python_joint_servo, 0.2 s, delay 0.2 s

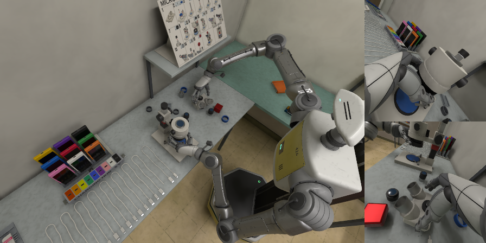R joints 78 81 -89 101 133 -43 -36, 592 -333 71, -20 17 -96, 59 81 2, 104, tips 9 -10 133, 25 112 135, 7 113 136, -11 43 71. L joints 21 20 -44 118 -26 -57 134, 631 13 128, 58 -78 -23, -80 -60 1, 75, tips 11 -4 134, 26 -95 135, 6 -96 135, -11 -46 60. Torso joints 685. Base. Camera 501 491 995, 13 -54 -83, -94 -34 7
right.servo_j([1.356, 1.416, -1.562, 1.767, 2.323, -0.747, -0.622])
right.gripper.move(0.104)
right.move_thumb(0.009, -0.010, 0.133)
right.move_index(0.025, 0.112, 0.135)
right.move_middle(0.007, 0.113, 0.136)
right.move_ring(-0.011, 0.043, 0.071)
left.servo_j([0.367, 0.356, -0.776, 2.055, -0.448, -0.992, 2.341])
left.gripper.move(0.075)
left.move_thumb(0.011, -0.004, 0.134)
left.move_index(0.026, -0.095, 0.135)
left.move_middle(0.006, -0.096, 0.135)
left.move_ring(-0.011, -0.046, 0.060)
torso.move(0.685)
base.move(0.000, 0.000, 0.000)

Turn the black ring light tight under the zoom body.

right.servo_j([1.358, 1.416, -1.563, 1.769, 2.321, -0.747, -0.618])
right.gripper.move(0.103)
right.move_thumb(0.008, -0.009, 0.133)
right.move_index(0.026, 0.112, 0.135)
left.servo_j([0.354, 0.176, -0.804, 1.966, -0.753, -1.221, 2.450])
left.gripper.move(0.061)
left.move_thumb(0.011, -0.017, 0.133)
left.move_index(0.025, -0.090, 0.135)
left.move_middle(0.006, -0.091, 0.135)
